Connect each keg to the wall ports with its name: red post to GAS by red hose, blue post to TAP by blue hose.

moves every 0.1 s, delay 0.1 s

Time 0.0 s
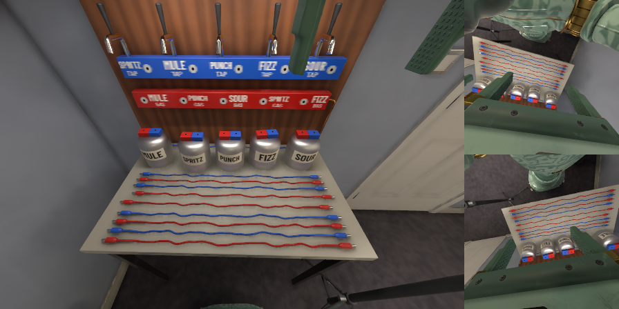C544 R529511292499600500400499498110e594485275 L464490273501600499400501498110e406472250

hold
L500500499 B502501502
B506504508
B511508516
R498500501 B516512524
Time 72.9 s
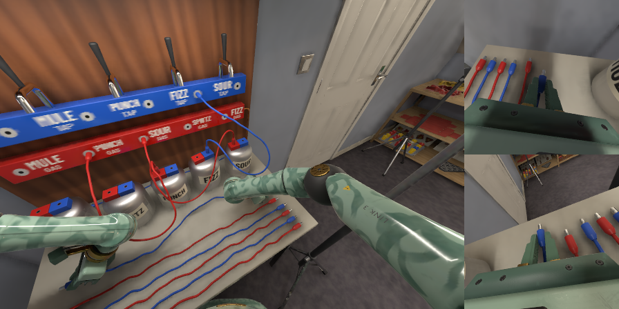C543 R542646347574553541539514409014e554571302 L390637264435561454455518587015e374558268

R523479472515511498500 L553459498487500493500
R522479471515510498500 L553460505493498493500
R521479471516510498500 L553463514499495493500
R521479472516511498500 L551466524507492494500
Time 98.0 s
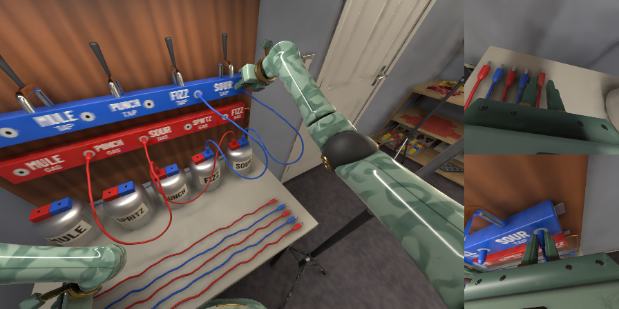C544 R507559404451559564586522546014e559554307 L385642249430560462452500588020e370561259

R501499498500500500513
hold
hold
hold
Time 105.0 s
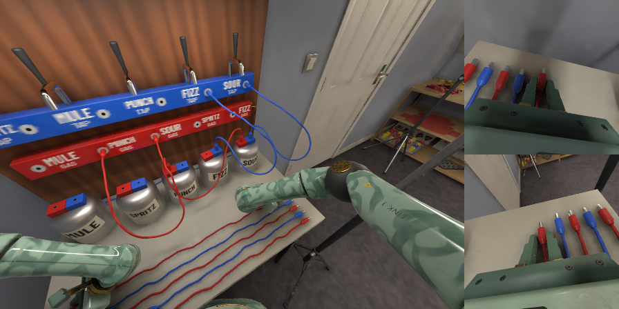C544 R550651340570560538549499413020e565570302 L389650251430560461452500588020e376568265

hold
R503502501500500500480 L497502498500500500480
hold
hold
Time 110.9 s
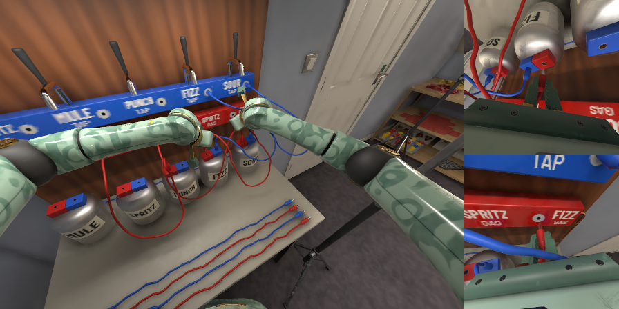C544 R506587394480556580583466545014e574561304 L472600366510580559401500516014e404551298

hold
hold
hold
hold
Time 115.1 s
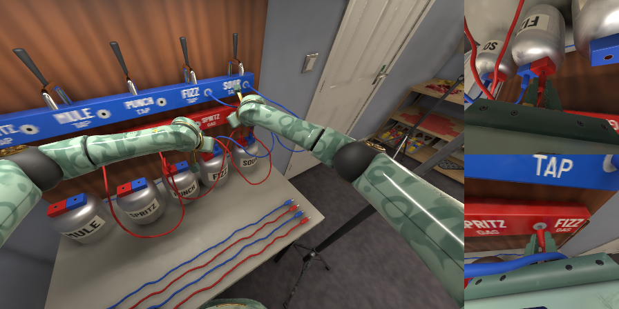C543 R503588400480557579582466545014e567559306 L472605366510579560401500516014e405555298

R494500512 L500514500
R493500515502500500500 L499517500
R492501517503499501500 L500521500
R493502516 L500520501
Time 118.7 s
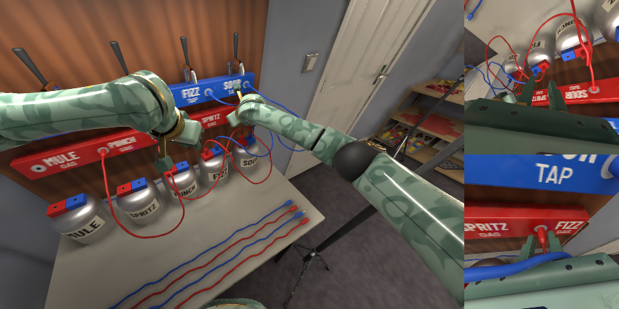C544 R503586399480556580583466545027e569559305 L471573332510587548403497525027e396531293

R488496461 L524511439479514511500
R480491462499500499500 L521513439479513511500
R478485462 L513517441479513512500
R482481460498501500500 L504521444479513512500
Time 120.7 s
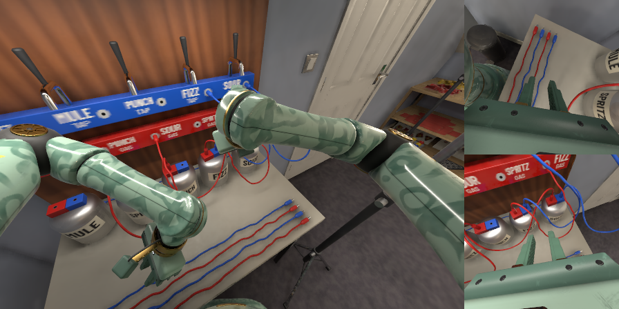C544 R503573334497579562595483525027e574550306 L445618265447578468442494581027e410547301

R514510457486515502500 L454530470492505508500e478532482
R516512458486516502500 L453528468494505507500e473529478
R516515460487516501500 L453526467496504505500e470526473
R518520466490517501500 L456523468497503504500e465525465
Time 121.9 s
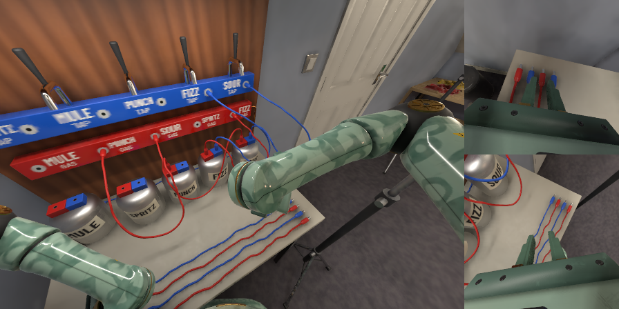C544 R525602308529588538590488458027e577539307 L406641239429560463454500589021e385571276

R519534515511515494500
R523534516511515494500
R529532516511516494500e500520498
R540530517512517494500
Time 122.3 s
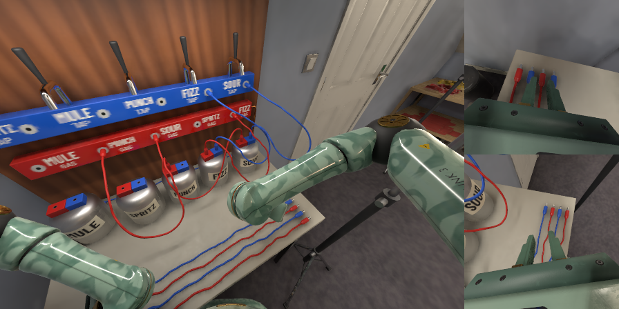C544 R533617314546578542577489437027e574546307 L406641239429560463454500589021e385571276

R549530516512517494494
R546533514512516494500
R536537511510514495500
R521533506507510496500
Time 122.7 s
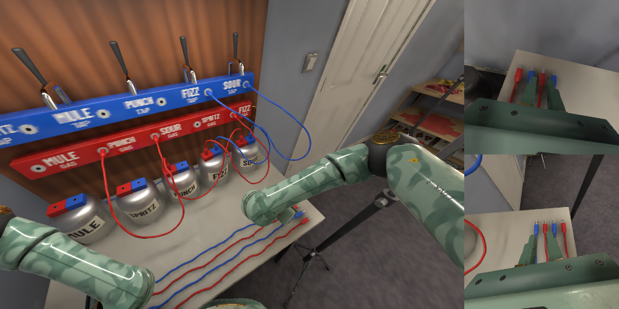C544 R551630321563566541558496419021e578554305 L406641239429560463454500589021e385571276

R508524502504506498500
R501514500502503499500
R500506499501501500500
R500502499
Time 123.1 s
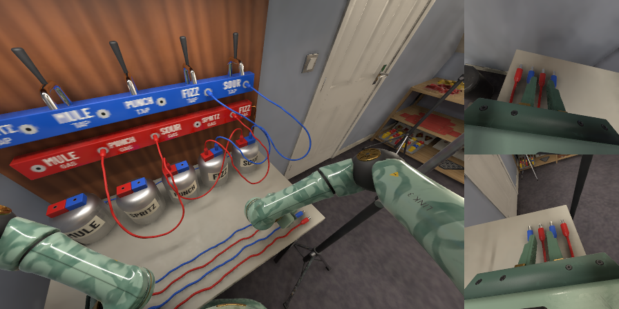C544 R557641323570560539549500413021e576562303 L406641239429560463454500589021e385571276

hold
hold
hold
hold
R503508503 L496509500500498500500
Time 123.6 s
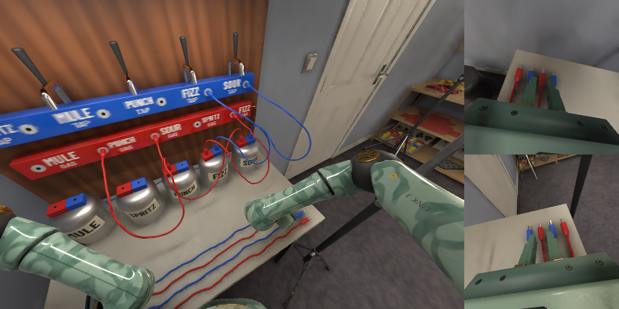C544 R557642323570560539549500413021e576563303 L406641239429560463454500589021e385571276

R506517507 L492517499500496500500
R508519508 L490520498500496500500
R509516508 L489516497
R511513507 L489512495500499500500
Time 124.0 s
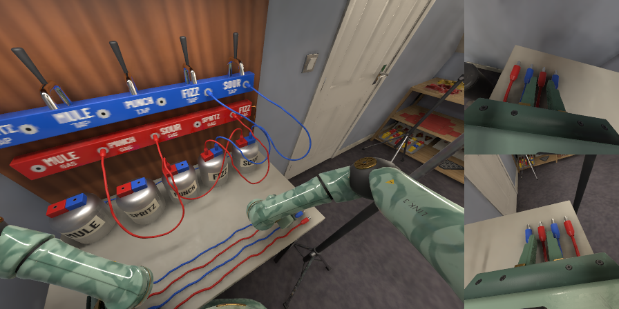C544 R560648325570560539549500413021e577567301 L403648238431560460450500586021e383573272

R511508506 L490508493
R506504503 L493504496
L497502498
hold
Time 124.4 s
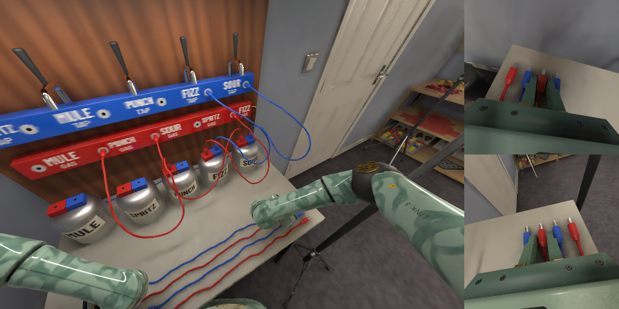C543 R562651328570560539549500413021e579569300 L400650237431560459449500586021e381574269

R503501501500500500479 L498502499500500500479
hold
L498502500501500500500
hold
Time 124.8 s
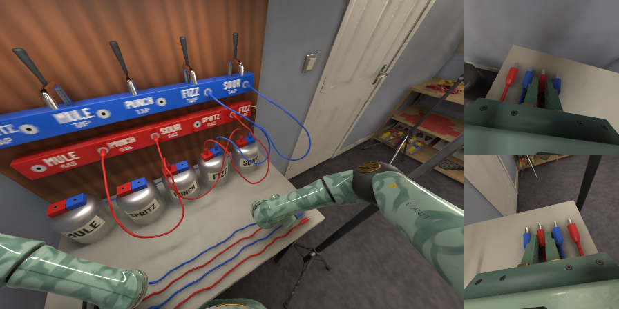C543 R563651328569560539549500413014e579569300 L400650237432560459449500586015e381574268

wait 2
R500492500 L497491501
R499482501500499499500 L495479506502500499500
R494472506500494498500 L489472520504499497500
R488466511499488497500 L483472535506497495500
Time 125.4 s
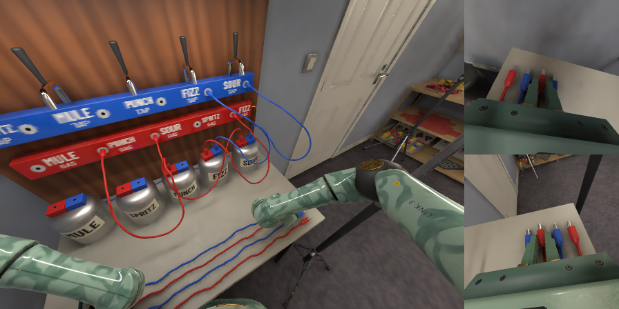C544 R563648328569560540550500413014e580567301 L399646238432561460449500586014e379570267

R481461515499483496500 L479473546508496493500
R475459517499480495500 L479471551510496492500
R470460517499479494500 L481467550512496491500
R467460516499479495500 L486462547514495489500
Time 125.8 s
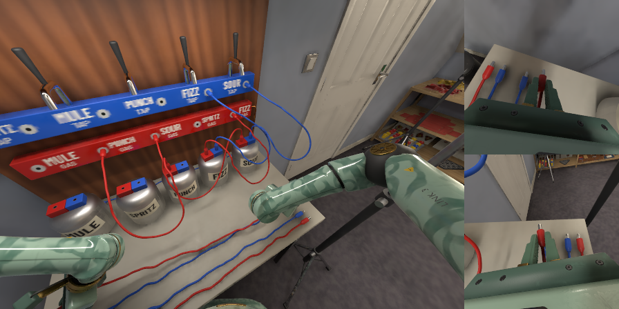C544 R555632333562558553568496426014e580557304 L392635255441572463444496583014e368554257

R464460514499480495500 L492457543516494487500
R464461513499480495500 L496452540518494486500
R463462514499480495500 L500449537519493484500
R463462514499480496500 L502448536518493484500
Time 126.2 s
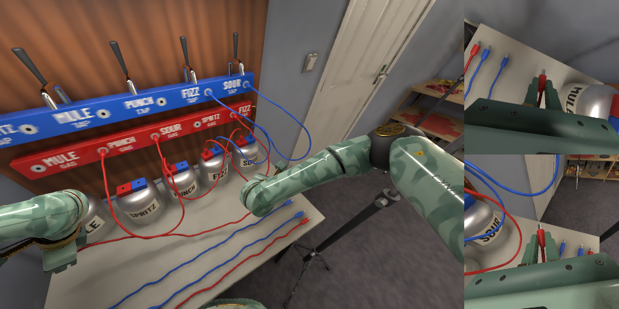C544 R541616340548554569585489449014e577547306 L388618273458588477436490576014e362543240

R461463514499480496500 L502449535519493484500
R459465514499480495500 L502452534519492483500
R457468514499481495500 L502456530519492483500
R456471514499481496500 L502462526519492483500
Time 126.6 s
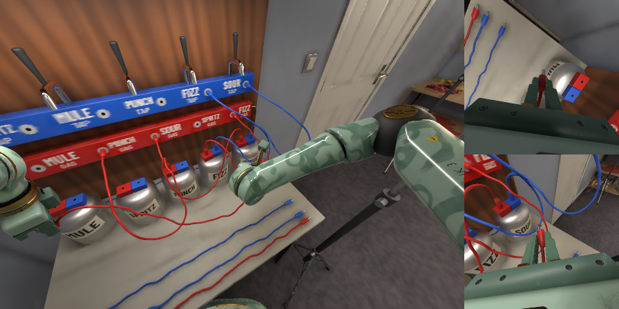C544 R524601346531553579595481476014e573539307 L388597288482598499425487565014e361540227

R454473515499480496500 L502467522520492483500
R453475515499481496500 L502473517519493483500
R451478514499481496500e491493501 L502477514519493483500e505512471
R449481514499481496500e482495501 L502482513519493483500
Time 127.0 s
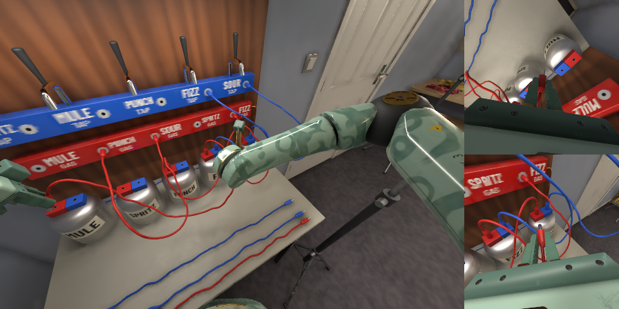C544 R505589352512553584597475502014e567534308 L389584298504597525416490553015e362541217

R449483514499482496500e478492500 L505495518519493484500
R450484516499483497500 L508511524517493486500
R452490522499483497500 L514527531512495490500
R458500528499484497500 L521538534506498494500
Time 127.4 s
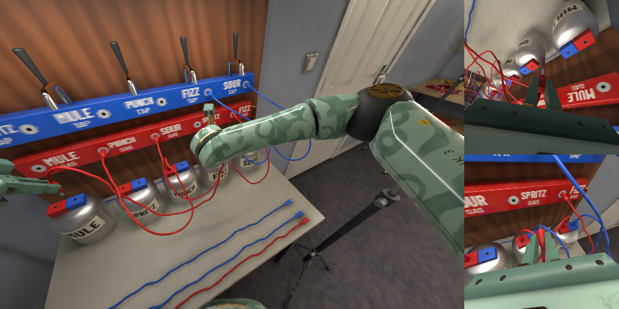C543 R484582358494554584591469526014e558532308 L391582306521584550409498542014e364546209

R470509532499487498500 L528537535503499497500
R482515532499491499500 L532531532
R492515524500495500500 L528521523
R497511515 L520514514
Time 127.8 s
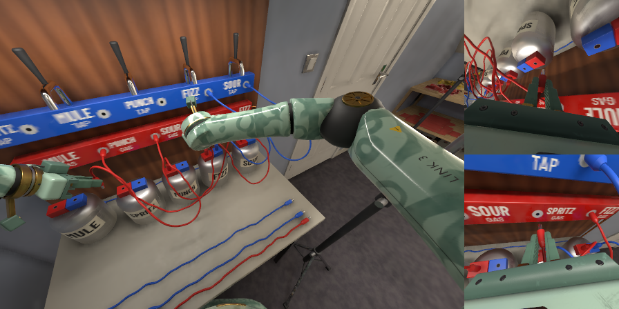C544 R471584371482557580583466543014e550536308 L401596320524580555408500539014e361543223

R499506508500499501500 L511507507
R500503504 L505504503
hold
hold
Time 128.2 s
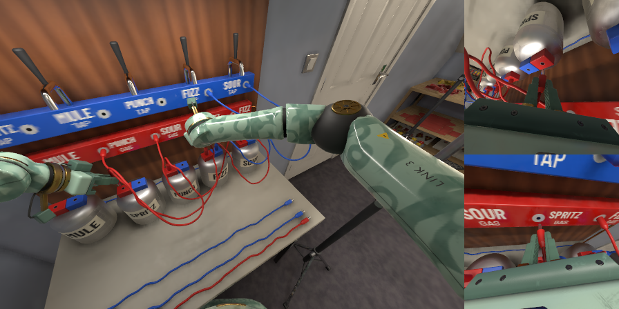C544 R470588375480556580583466545014e548538308 L406600324524580556408500539014e361542231

hold
hold
hold
hold
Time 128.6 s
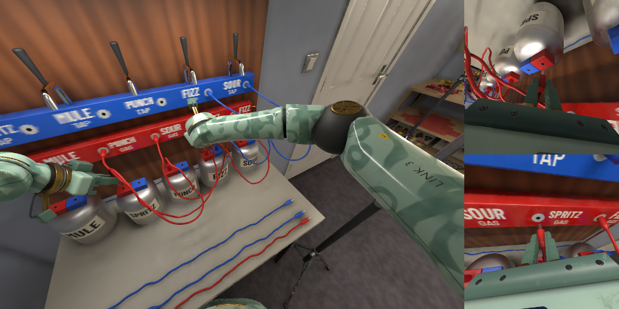C544 R470588375480556580583466545014e548538308 L406600324524580556408500539014e361541231

R498499502 L502503499
R496497504 L504506499
R496497504 L504506499
R497498504 L502505500
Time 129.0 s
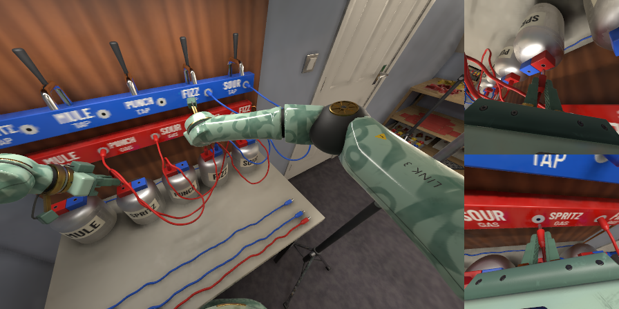C544 R469588376480556580583466545014e547539307 L407602324524580555408500539014e361541232

R497499505 L501506499
R496499506 L500507499
R496499507 L500508500
R496500506 L500509500
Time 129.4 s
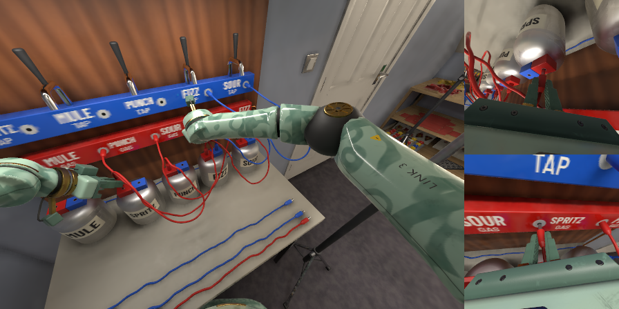C543 R467587379480557580583466545014e544539307 L408604324524580556408500539014e361542233

R497500505 L501507501
L501505500
hold
hold
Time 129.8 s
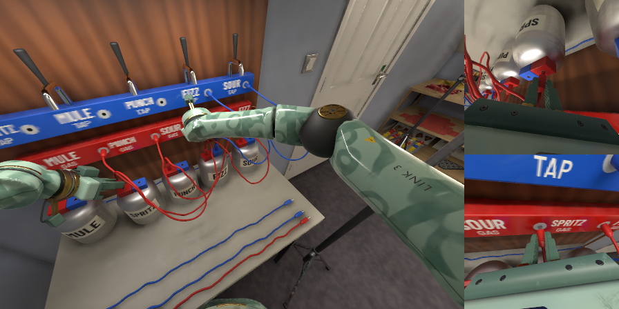C543 R467587380480557580583466545014e542540307 L407605324523579556408499539014e361542233

R497500507501499500500 L500508500
R495500512 L500512500
R493501514 L499517500
R493501516502499501500 L500522500
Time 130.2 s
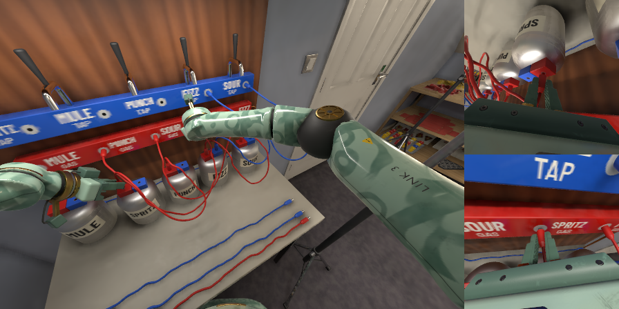C543 R466587382480557580582466545014e540540307 L407606325523579557408499539014e361542234

R493502515 L500521501
L500516501
hold
hold
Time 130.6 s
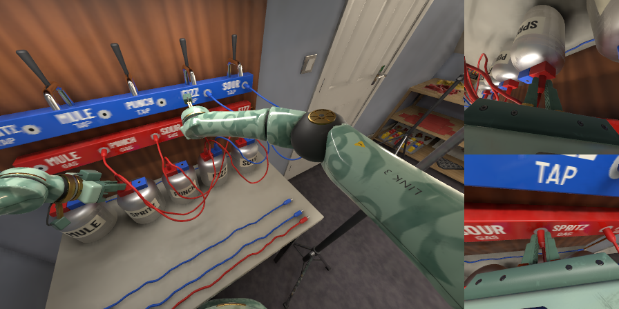C543 R464588384480556580582466545014e538541307 L406608325523578559408498539014e360542235

hold
hold
hold
R497501507 L500509501
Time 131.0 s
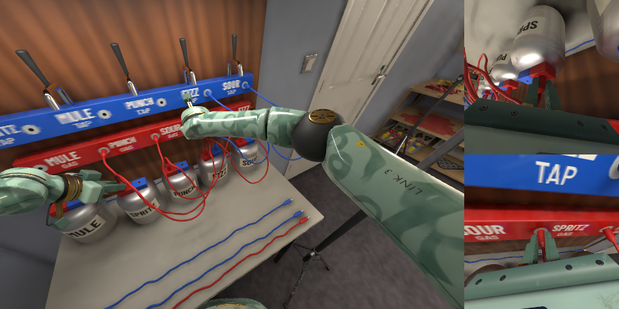C543 R464587384480556580582466545014e538541307 L406608325523578559408499539014e360542235

R499500503500500500500 L500503501
R500500500 L500500501
R501499498 L500498501
L500497501
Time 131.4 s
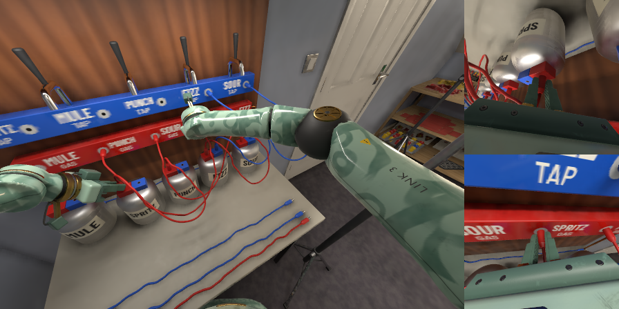C544 R466587382480557580583466545014e540540306 L407608324524580555408500539014e361542233

R501499498
hold
hold
R501499499 L501499499500500500500
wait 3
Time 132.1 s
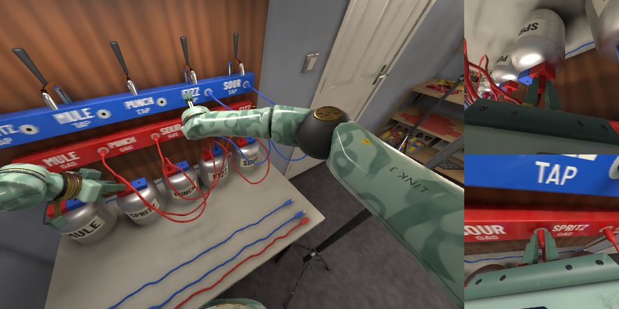C544 R466587382480557580582466545014e541540306 L407608324524580555408500539014e361542234

R501499499
hold
hold
hold
R501499499500500500513 L501499499500500500513
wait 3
